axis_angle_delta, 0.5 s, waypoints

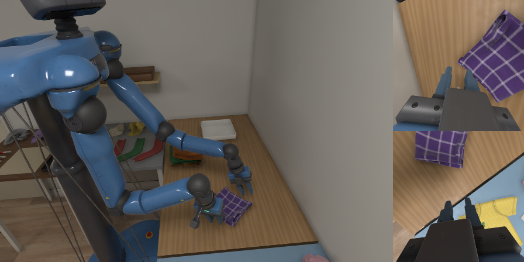R 443 -287 151, 27 11 -96, 85 -49 18, 28. L 629 -117 85, 33 -21 -92, -86 34 -38, 30. Camera 319 -837 895, 10 84 -53, 99 -15 -5

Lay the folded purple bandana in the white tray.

right position: 0.0 0.0 0.0
left position: -3.0 1.3 1.5; rotation: 0.48 0.41 -0.77 10.0; gripper: 3.3
